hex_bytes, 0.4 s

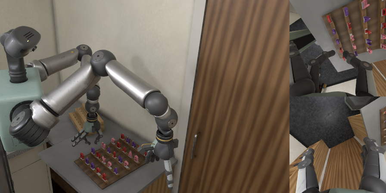R 98 709 781, 0 100 0, -40 0 92, 126, tips 0 -75 145, 23 74 147, 0 74 147, -23 74 147. L -250 942 1248, -4 100 -1, 95 4 32, 19, tips 0 23 145, 23 -103 129, 0 -14 145, -23 -103 129. Base. Camera 2006, 2 45 89, 100 -5 0

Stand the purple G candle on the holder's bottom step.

8008047FE80080080000080080080080080080080080080080080080091A6FFA8481B7E0499DBC8007E47F98007FD8008007FA7FE8007FD800800800800
